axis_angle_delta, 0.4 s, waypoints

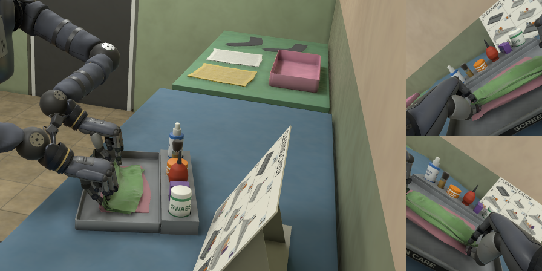R 574 -301 35, 32 18 -93, 90 24 36, 2, tips 16 26 124, 18 41 122, 6 45 63, -10 43 56, -22 42 51. L 521 -105 35, 37 1 -93, -90 -24 -36, 0, tips 16 -39 125, 16 -55 126, 7 -45 63, -10 -43 56, -22 -42 51. Base. Camera 942 -1391 669, -13 92 -37, 98 18 9

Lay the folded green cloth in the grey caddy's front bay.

right position: -0.1 0.0 0.9; rotation: -0.38 0.93 -0.01 1.7; gripper: 1.0; thumb: 0.0 0.0 0.0; index: -0.3 2.3 0.4; middle: 0.0 -0.1 0.8; ring: 0.0 -0.2 0.6; little: 0.1 -0.2 0.5
left position: -0.2 -0.1 1.0; rotation: -0.30 0.95 -0.03 1.5; gripper: 0.4; thumb: 0.0 1.0 -0.1; index: -0.1 -1.1 0.0; middle: 0.0 0.1 0.7; ring: 0.0 0.2 0.6; little: 0.1 0.2 0.6
base: 0.0 0.0 0.0
